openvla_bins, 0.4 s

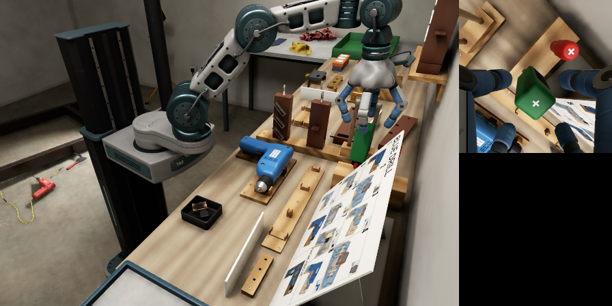R 357 -87 803, 11 86 50, -52 48 -71, 79, tips 0 -49 157, 49 0 157, 0 49 157, -49 0 157. Base. Camera 624, -3 -83 -55

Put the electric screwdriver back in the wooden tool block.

110 97 113 122 144 103 127 128 128 128 128 128 128 128 128 128 128 128 128 128 128 128
